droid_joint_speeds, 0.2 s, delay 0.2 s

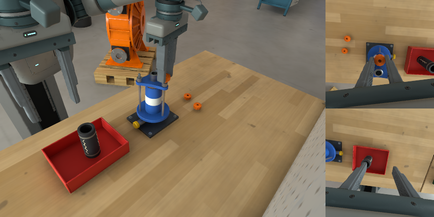R joints 126 52 -96 114 -61 101 -97, 481 -278 265, 0 0 -100, -33 -94 0, 74. L joints 108 15 -86 86 -73 99 -114, 600 6 216, 0 0 -100, -13 -99 0, 30. Torso joints 614. Camera 797 -474 541, -28 69 -66, 91 42 5

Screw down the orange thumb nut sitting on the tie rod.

[0.00, 0.00, 0.00, 0.00, 0.00, 0.00, 0.00, 0.42, 0.00, 0.02, 0.00, 0.01, 0.01, -0.01, 0.07, 0.69, 0.000]
